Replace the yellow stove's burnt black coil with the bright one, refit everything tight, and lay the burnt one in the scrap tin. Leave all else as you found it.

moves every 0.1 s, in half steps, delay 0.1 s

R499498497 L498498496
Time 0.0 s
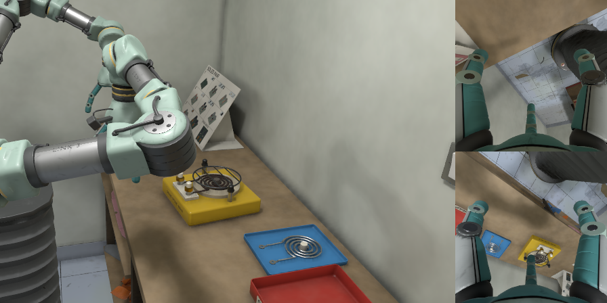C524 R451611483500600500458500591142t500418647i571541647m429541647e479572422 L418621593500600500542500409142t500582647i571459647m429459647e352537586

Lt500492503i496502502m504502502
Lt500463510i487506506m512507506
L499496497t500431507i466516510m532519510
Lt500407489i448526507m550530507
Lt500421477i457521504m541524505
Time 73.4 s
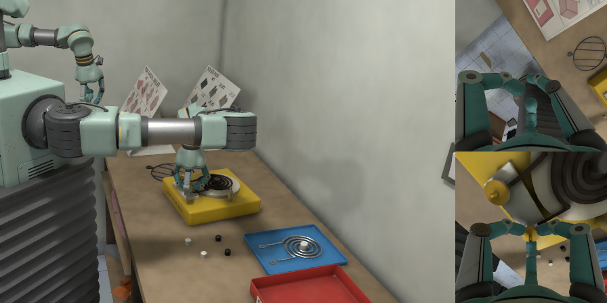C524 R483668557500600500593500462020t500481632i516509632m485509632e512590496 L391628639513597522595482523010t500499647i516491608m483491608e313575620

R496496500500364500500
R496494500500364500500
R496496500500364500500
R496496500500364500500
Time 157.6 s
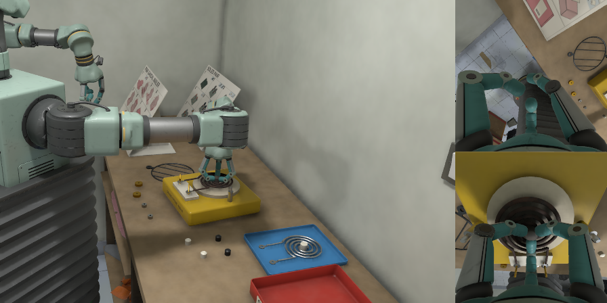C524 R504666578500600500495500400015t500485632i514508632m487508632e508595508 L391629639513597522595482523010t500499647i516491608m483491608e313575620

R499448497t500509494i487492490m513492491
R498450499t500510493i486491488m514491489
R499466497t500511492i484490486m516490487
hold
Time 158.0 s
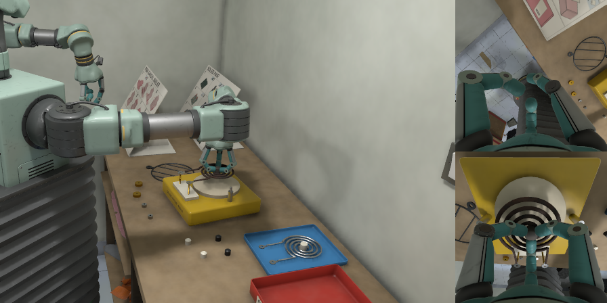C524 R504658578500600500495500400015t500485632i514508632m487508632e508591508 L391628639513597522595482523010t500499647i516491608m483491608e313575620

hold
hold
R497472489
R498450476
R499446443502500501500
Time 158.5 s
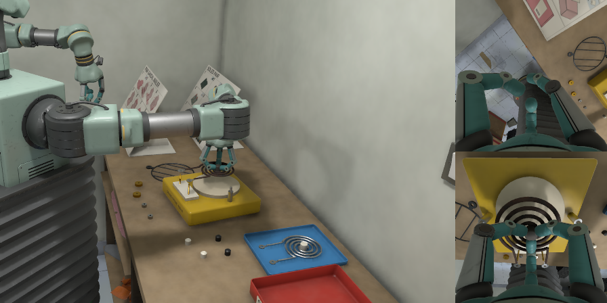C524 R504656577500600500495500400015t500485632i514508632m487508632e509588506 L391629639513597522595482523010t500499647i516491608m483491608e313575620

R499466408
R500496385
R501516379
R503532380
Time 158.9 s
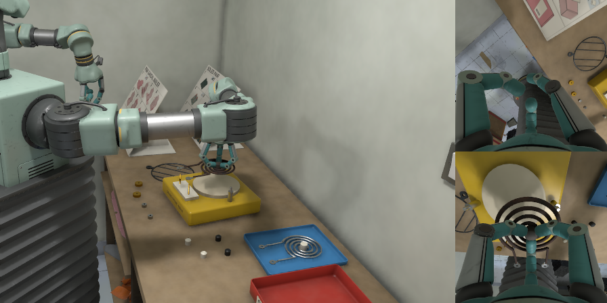C524 R504651561500600501495501400015t500485632i514508632m487508632e513587488 L391628639513597522595482523010t500499647i516491608m483491608e313575620

R502534382
R502536382
R500534381
R500534381
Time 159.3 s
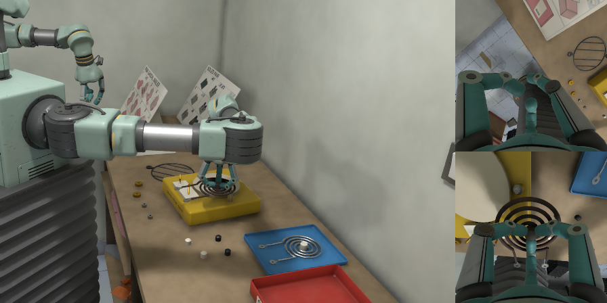C524 R505657542500600500495500400015t500485632i514508632m487508632e513591472 L391628639513597522595482523010t500499647i516491608m483491608e313575620

R500534381
R500536381
R500534381
R499534382
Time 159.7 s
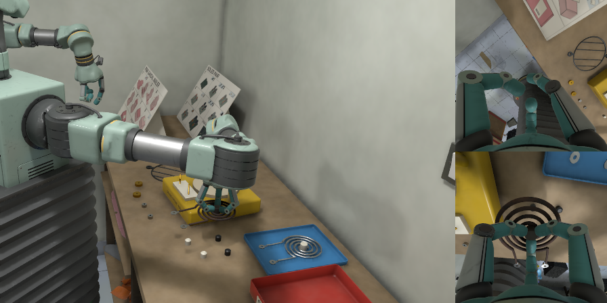C524 R505665517500600501495500400015t500485632i514508632m487508632e508594445 L391628639513597522595482523010t500499647i516491608m483491608e313575620

R501534383
R499534382499500502500
R500534381e435502402
R500534381
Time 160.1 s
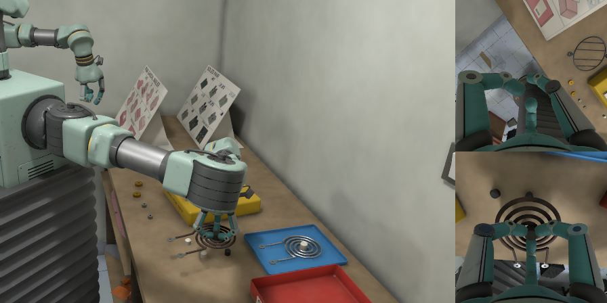C524 R506672495499600500495500400015t500485632i514508632m487508632e497595425 L391628639513597522595482523010t500499647i516491608m483491608e313575620

R500536385
R499546406500500500500
R499552429
R500548462
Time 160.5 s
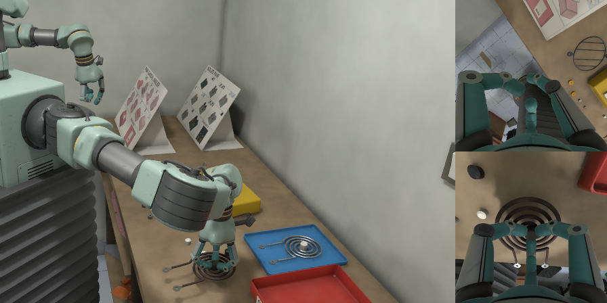C524 R506679477499600500495500400015t500485632i514508632m487508632e488594414 L391628639513597522595482523010t500499647i516491608m483491608e313575620

R499536483
R498518499
hold
hold
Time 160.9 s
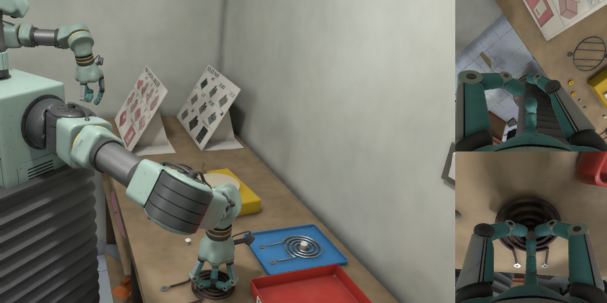C524 R506687472499600500495500400015t500485632i514508632m487508632e487594413 L391629639513597522595482523010t500499647i516491608m483491608e313575621

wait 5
R497496501t500506497i491494494m508495495
Rt500500499i499500500m501500500
R497494501t500498500i501501500m499501500
R498492499t500497500i503501500m498501500
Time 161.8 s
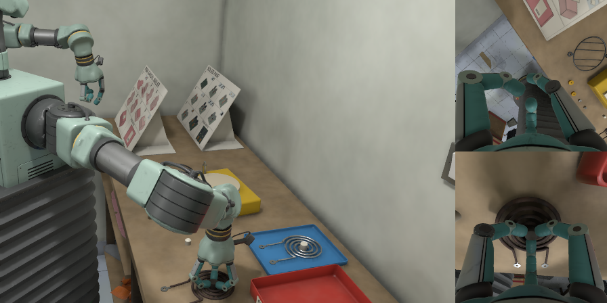C524 R506687473499600500495500400016t500484632i514508632m486508632e487594413 L391628639513597522595482523010t500499647i516491608m483491608e313575620

R498490499t500496500i503502500m497502500
R498486499t500495500i505503500m495503500
R501468503e494500491
R509448508e496500495
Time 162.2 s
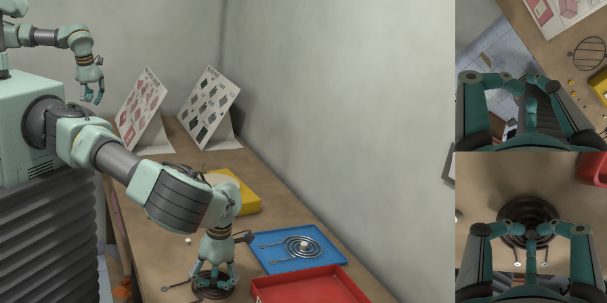C524 R506685473499600500495500400026t500479632i518510632m482510633e487594413 L391628639513597522595482523010t500499647i516491608m483491608e313575620

R536442529501502498500t500499500i501501500
R563450547
R583468564500504500500
R591480569500506500500
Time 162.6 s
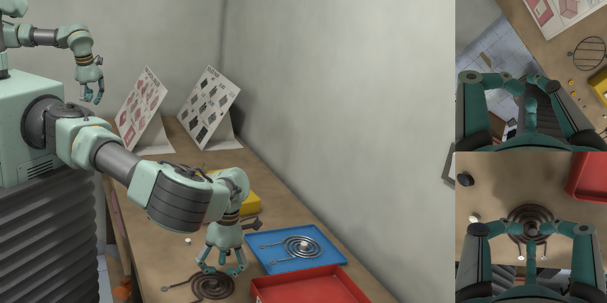C524 R512677477499600501494501400030t500477632i520512632m480512633e489594415 L391628639513597522595482523010t500499647i516491608m483491608e313575620

R593488570500506500500
R593490570499506497500
R591490569499506497500
R593490570499506497500
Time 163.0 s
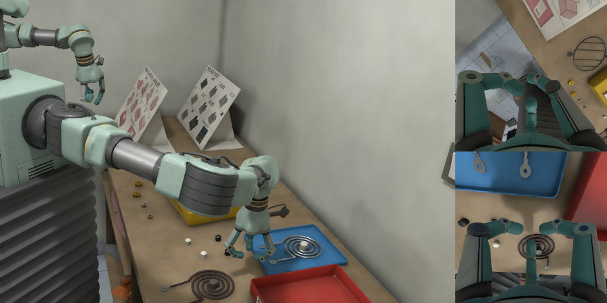C524 R532674492499600500490500400030t500477632i520512632m480512633e502595433 L391629639513597522595482523010t500499647i516491608m483491608e313575621

R593490570500506500500
R593490570501506498500
R594490569499506497500e538500614
R592490568499506497500
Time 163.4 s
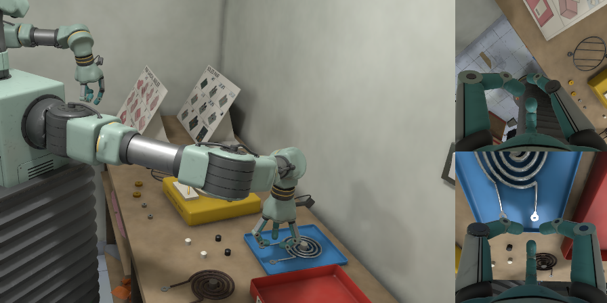C524 R549673505499600501486500401030t500477632i520512632m480512633e510596452 L391628639513597522595482523010t500499647i516491608m483491608e313575620

R591490567
R582500561499504497500
R559516545
R532528524
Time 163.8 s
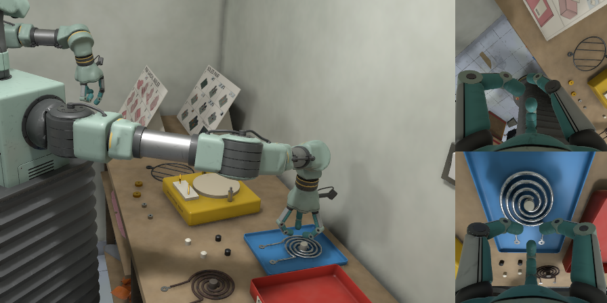C524 R566673517499600500484500401030t500477632i520512632m480512633e514597475 L391628639513597522595482523010t500499647i516491608m483491608e313575620

R510524506
R501510498
hold
hold
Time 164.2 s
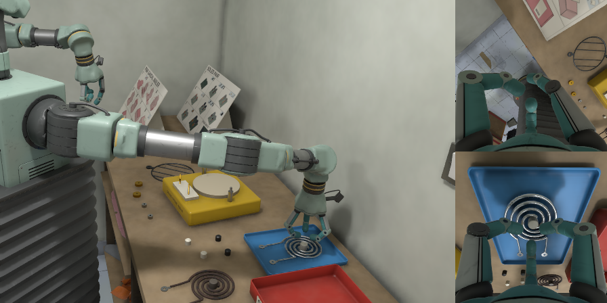C524 R569677519500600500484500401030t500477632i520512632m480512633e513600479 L391628639513597522595482523010t500499647i516491608m483491608e313575620

hold
hold
hold
hold
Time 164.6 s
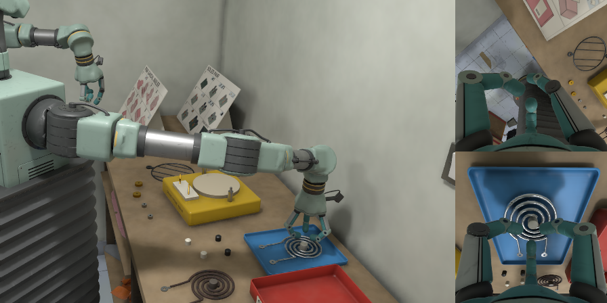C524 R569677519500600500484500401030t500477632i520512632m480512633e513600479 L391628639513597522595482523010t500499647i516491608m483491608e313575620

R497494498
hold
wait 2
R496516495
R496536491
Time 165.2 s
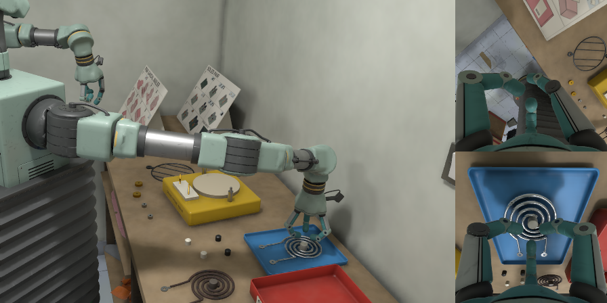C524 R569677519500600500483500401030t500477632i520512632m480512633e513600479 L391628639513597522595482523010t500499647i516491608m483491608e313575620

R496546491
R496538495
R496520500
hold
